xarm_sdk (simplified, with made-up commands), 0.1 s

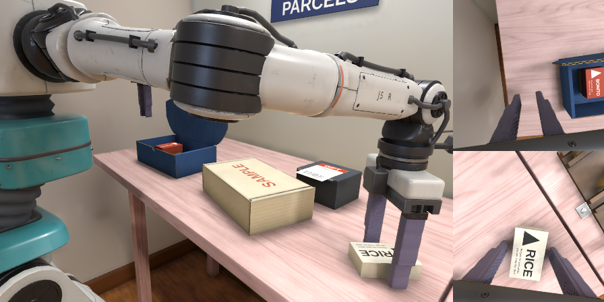R 269 -695 814, 0 0 -100, -86 -52 0, 81. L 536 189 952, 0 0 -100, -21 -98 0, 30. Base. Camera -207 -701 1110, 80 54 -27, 56 -83 1
right.set_servo_cartesian([268.8, -694.6, 814.5, 179.8, 0.2, -58.9])
right.set_gripper_position(541)
left.set_servo_cartesian([535.6, 188.6, 952.3, -179.9, 0.1, -12.0])
left.set_gripper_position(199)
base.move(0.0, 0.0, 0.0)

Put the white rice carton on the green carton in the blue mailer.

right.set_servo_cartesian([269.1, -694.7, 814.6, 179.9, 0.1, -58.8])
right.set_gripper_position(521)
left.set_servo_cartesian([535.5, 188.8, 952.2, -179.9, 0.1, -12.0])
base.move(0.0, -0.1, 0.0)
